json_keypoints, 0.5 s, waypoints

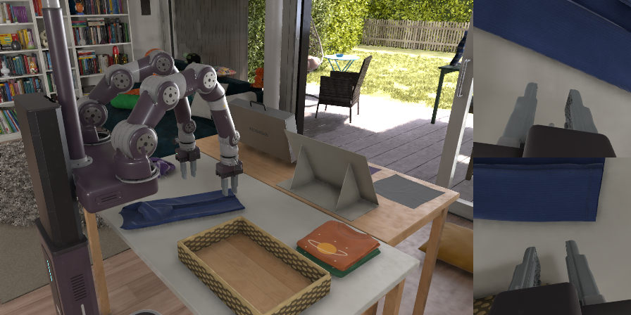R 455 -125 906, 0 0 -100, 100 -9 0, 31. L 411 111 903, -1 0 -100, -100 9 1, 33. Base. Camera -351 -1214 1602, 57 73 -38, 79 -61 0
{"right": {"points": [454.8, -124.8, 1026.1, 430.0, -122.6, 906.0, 480.7, -127.0, 906.2]}, "left": {"points": [412.7, 111.1, 1023.0, 384.8, 113.5, 903.3, 438.0, 108.8, 902.7]}, "base": [0.0, 0.0, 0.000]}

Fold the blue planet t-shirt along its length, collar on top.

{"right": {"points": [455.1, -120.3, 1026.4, 429.9, -118.7, 906.3, 481.4, -123.2, 906.6]}, "left": {"points": [412.7, 115.4, 1022.4, 384.8, 117.5, 902.7, 437.9, 112.9, 902.1]}, "base": [16.9, 83.1, -0.217]}
